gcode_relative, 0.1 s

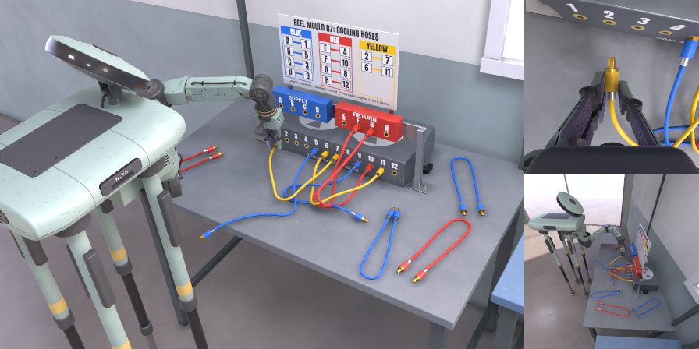R 697 -60 96, 20 3 -98, 16 -99 0, 16. Base. Camera -596 -1094 1210, 61 52 -60, 59 -80 -11

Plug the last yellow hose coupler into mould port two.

G91 G1 X7.2 Y4.7 Z-8.5 A0.2 B-0.1 C-2.4 S0.4
